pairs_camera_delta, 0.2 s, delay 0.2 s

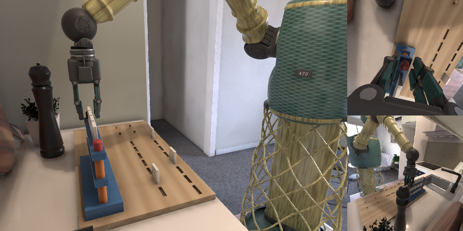R -245 -13 686, 0 95 30, 92 -11 37, 31. Base. Camera 381, 0 -95 -30

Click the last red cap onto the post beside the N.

position x=+0 y=-12 z=-5 rotation rx=+0.0 ry=+0.0 rz=-0.2 | base forward=+0 left=+0 turn_left=+0.0
